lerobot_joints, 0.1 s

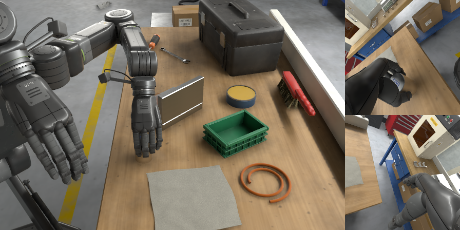R joints 136 14 -83 100 -90 97 -94, 435 30 1099, 0 0 -100, 100 0 0, 96, tips 15 -12 123, 21 106 124, 4 106 125, -13 107 122, -28 104 102. L joints 100 108 -87 141 99 -55 -11, 311 314 863, 0 0 -100, -74 67 0, 40, tips 16 -19 124, 21 -73 125, 4 -76 125, -13 -68 121, -28 -69 109. Torso joints 176. Camera 886 -175 1503, -56 59 -58, 73 68 0
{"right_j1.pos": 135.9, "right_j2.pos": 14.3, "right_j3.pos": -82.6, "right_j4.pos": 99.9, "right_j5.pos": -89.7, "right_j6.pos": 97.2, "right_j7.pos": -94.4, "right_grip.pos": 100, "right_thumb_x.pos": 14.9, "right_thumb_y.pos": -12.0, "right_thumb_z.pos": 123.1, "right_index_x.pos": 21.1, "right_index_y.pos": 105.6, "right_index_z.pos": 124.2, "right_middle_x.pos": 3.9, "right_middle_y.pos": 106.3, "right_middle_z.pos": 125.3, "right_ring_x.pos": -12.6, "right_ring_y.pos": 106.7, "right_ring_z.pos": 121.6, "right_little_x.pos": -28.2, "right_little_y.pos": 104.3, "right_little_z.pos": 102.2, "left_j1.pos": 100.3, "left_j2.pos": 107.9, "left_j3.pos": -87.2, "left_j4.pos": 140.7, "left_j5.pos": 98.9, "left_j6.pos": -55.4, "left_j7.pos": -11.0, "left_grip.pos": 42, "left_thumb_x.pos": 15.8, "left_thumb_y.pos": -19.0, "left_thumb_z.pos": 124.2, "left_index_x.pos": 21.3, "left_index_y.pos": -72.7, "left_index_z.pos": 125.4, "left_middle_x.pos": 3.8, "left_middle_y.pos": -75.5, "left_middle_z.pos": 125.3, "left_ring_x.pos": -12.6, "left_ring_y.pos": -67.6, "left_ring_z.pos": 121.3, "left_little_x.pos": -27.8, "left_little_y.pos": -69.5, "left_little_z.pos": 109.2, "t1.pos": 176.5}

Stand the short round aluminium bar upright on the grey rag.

{"right_j1.pos": 135.9, "right_j2.pos": 14.3, "right_j3.pos": -82.6, "right_j4.pos": 99.9, "right_j5.pos": -89.7, "right_j6.pos": 97.2, "right_j7.pos": -94.4, "right_grip.pos": 100, "right_thumb_x.pos": 14.9, "right_thumb_y.pos": -12.0, "right_thumb_z.pos": 123.1, "right_index_x.pos": 21.1, "right_index_y.pos": 105.6, "right_index_z.pos": 124.3, "right_middle_x.pos": 3.9, "right_middle_y.pos": 106.3, "right_middle_z.pos": 125.3, "right_ring_x.pos": -12.6, "right_ring_y.pos": 106.7, "right_ring_z.pos": 121.6, "right_little_x.pos": -28.2, "right_little_y.pos": 104.3, "right_little_z.pos": 102.2, "left_j1.pos": 100.6, "left_j2.pos": 107.7, "left_j3.pos": -86.5, "left_j4.pos": 140.6, "left_j5.pos": 99.5, "left_j6.pos": -56.1, "left_j7.pos": -10.8, "left_grip.pos": 26, "left_thumb_x.pos": 18.6, "left_thumb_y.pos": -57.3, "left_thumb_z.pos": 111.0, "left_index_x.pos": 20.2, "left_index_y.pos": -49.8, "left_index_z.pos": 118.8, "left_middle_x.pos": 4.5, "left_middle_y.pos": -61.6, "left_middle_z.pos": 121.6, "left_ring_x.pos": -12.4, "left_ring_y.pos": -63.1, "left_ring_z.pos": 119.8, "left_little_x.pos": -27.7, "left_little_y.pos": -69.1, "left_little_z.pos": 109.2, "t1.pos": 176.5}
